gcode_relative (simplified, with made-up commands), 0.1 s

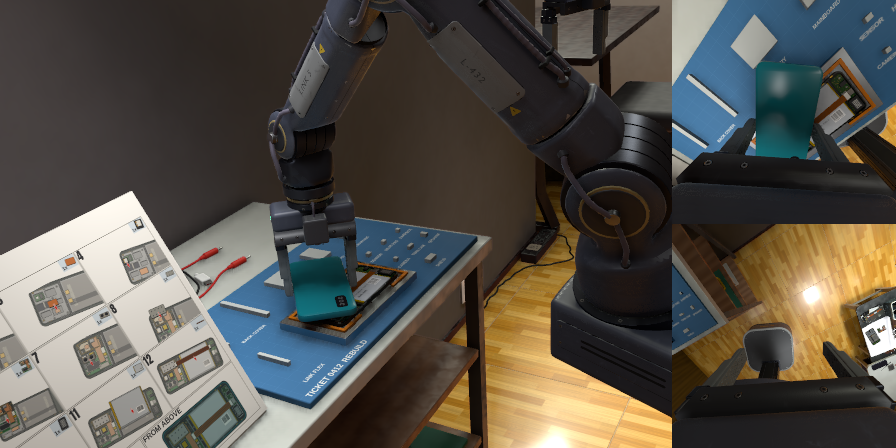R 439 -182 265, 0 0 -100, 0 -100 0, 110. L 417 379 54, 0 0 -100, -45 -89 0, 80. Base. Camera -434 877 557, 78 -49 -39, -57 -82 -10

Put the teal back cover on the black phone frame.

T2 G91 G1 X-3.8 Y-8.2 Z0.2 A0.0 B-0.1 C-8.5 S78.0
